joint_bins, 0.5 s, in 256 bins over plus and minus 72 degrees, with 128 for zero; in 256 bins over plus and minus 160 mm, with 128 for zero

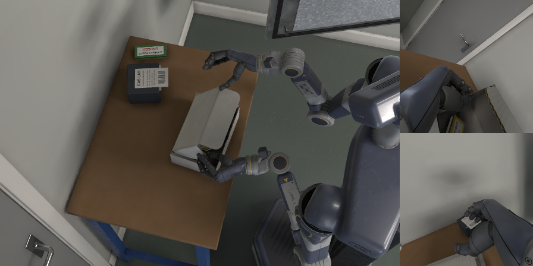R joints 2 30 -13 121 14 -75 58, 536 -52 1148, 45 73 -52, 89 -38 23, 64, tips 15 7 125, 21 86 126, 4 86 125, -13 86 121, -28 89 109. L joints -27 -7 -13 116 -80 -75 160, 465 154 1032, 99 -10 -6, -9 -99 9, 0, tips 16 -39 125, 23 -51 126, 4 -54 125, -12 -54 121, -28 -49 109. Torso joints 600. Base. Camera 135 659 2525, 23 -35 -91, -87 -50 -3

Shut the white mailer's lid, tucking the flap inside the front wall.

129 148 123 116 147 106 107 188 129 126 128 128 131 128 128 131 128 128 131 128 128 130 127 128 128 128 128 128 128 127 0 128 128 128 128 128 128 128 128 128 128 128 128 128 128 128 127 128 128 128
